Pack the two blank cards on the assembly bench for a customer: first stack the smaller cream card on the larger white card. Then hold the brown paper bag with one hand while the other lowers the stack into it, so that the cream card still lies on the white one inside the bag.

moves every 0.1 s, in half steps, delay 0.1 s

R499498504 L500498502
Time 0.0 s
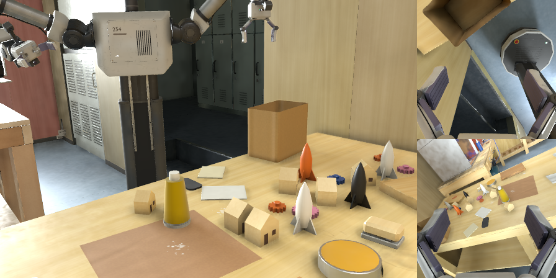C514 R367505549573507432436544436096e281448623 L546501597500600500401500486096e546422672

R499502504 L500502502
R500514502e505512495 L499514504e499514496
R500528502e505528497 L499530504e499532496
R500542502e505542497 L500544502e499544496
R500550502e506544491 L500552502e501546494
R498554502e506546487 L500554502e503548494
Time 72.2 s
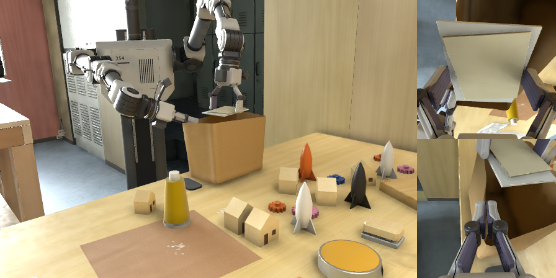C514 R485560536584539539550476417001e402520583 L512553541490599488574500433092e504458614

L507500493500524500500
L509500494500524500500
L509500496500522500500
L507500495498518500500
L503498496498512500500
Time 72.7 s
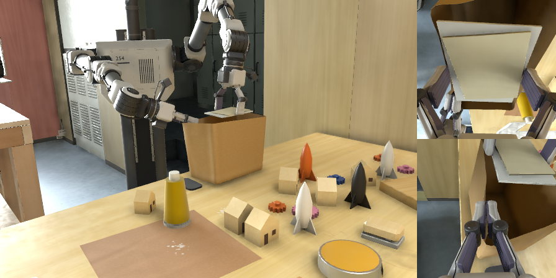C514 R485560536584539539550476417001e402520583 L515553539487599491560500420092e506461612

L500498500500506500500
hold
hold
hold
hold
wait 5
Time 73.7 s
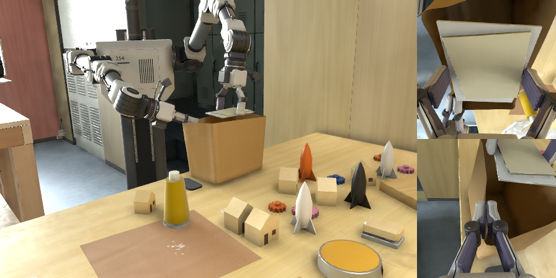C514 R485560536584539539550476417001e402519583 L515553538487599491557500418092e506462612

hold
hold
hold
hold
hold
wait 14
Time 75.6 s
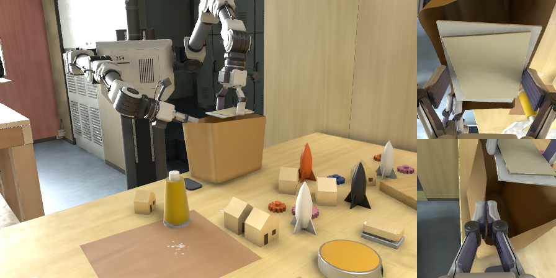C514 R485560536584539539550476417001e402519583 L515553538487599491557500418092e506462612

hold
hold
hold
hold
hold
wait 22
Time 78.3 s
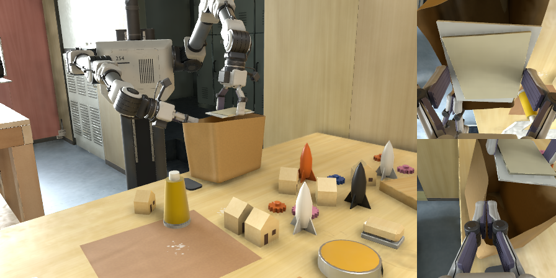C514 R485560536584539539550476417001e402520583 L515553538487599491557500418092e506462612

hold
hold
hold
hold
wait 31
R495498507504502501500
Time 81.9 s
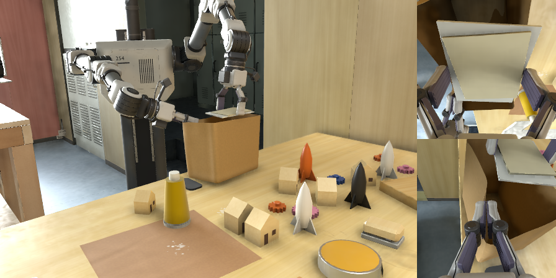C514 R485560536584539539550476417001e402519583 L515553538487599491557500418092e506462612

R495496507508504503500
R497496508509506504500
R497496508511506504500
R496496509513506506500
R497496508513506506500
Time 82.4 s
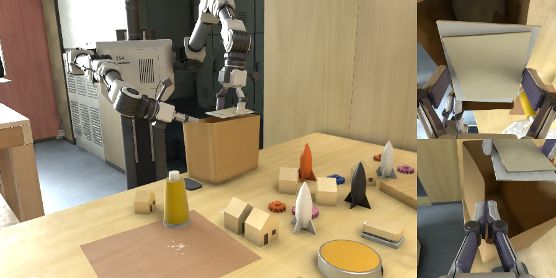C514 R486560536584538539547485413001e402519583 L515553538487599491557500418092e506462612

R497496508509504504500
R497498508506502503500
hold
R497498508502500500500
hold
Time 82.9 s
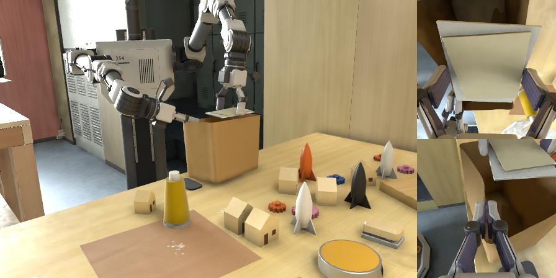C514 R486560536584539539545492411001e403519583 L515553538487599491557500418092e506462612

hold
hold
hold
hold
hold
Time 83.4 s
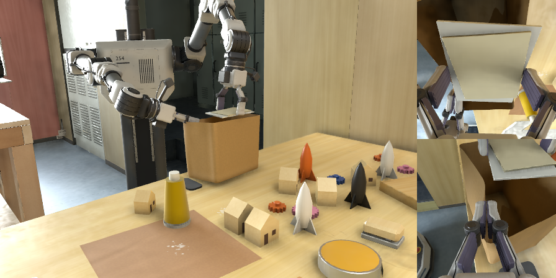C514 R486560536584539539545492411001e403521583 L515553538487599491557500418092e506462612

hold
hold
hold
hold
hold
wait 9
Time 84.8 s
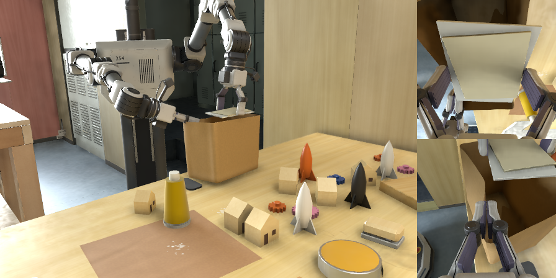C514 R486560536584539539545492411001e403521583 L515553538487599491557500418092e506462612

hold
hold
hold
hold
hold
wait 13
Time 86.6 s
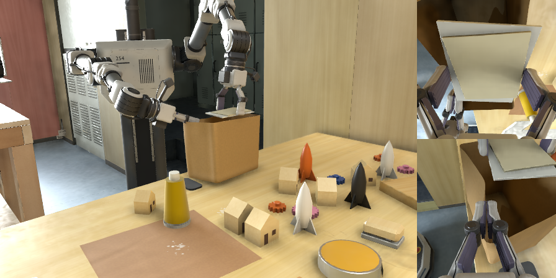C514 R486560536584539539545492411001e403521583 L515553538487599491557500418092e506462612

hold
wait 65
R495496507500502500527
hold
hold
R494498509
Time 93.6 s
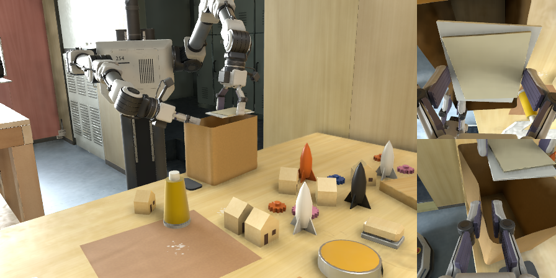C514 R486560536584539538545492411025e403519583 L515553538487599491557500418092e506462612

hold
R495496507494496497500
R495496507489494494500
R495498507489496494500
hold
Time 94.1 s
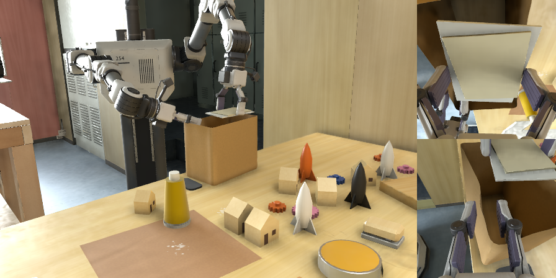C514 R486560536584538539547487412028e403519583 L515553538487599491557500418092e506462612

hold
hold
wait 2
R493492507492494501500
R490486508486488499500
R490488508488490498500
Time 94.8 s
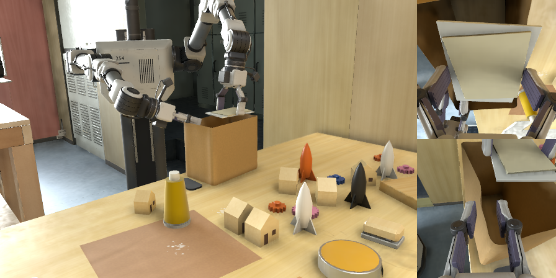C514 R486559537583539539548484414028e403518583 L515553538487599491557500418092e506462612

R492494509
hold
hold
hold
R495496507500500500472
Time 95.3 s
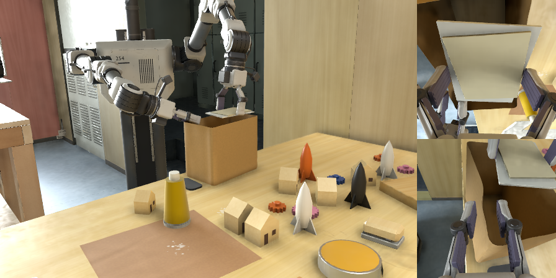C514 R485558537582541541551479417028e403520583 L515553538487599491557500418092e506462612

hold
R495498507
hold
hold
hold
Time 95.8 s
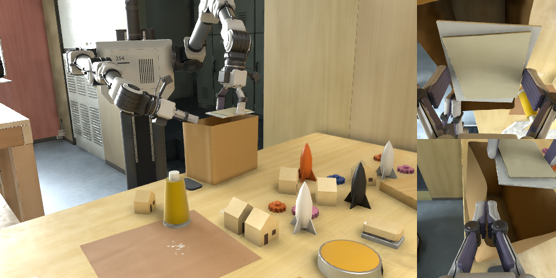C514 R485558537582541541552480417001e403521583 L515553538487599491557500418092e506462612

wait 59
L497498506500496500500
L496498509500488500500
L496500513500482500500
L495500515500480500500
L496498513500484500500
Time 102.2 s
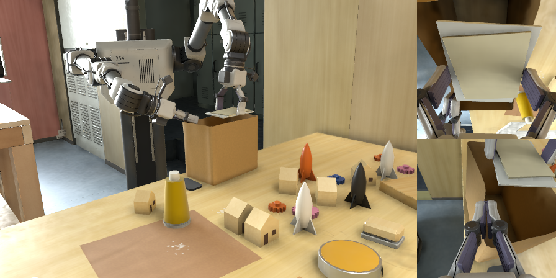C514 R485558537582541541552479417000e403521583 L515554539487599490562500422092e506461613

L496498509500488500500
hold
hold
hold
hold
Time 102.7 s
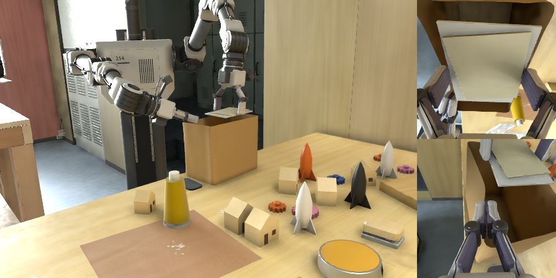C514 R485558537582541541552479417000e402521583 L515554541488599489569501428092e507459614

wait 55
L499502504495500495500
L499506504492500490500
L499508504490500490500
L500510502490500490500
L500512502
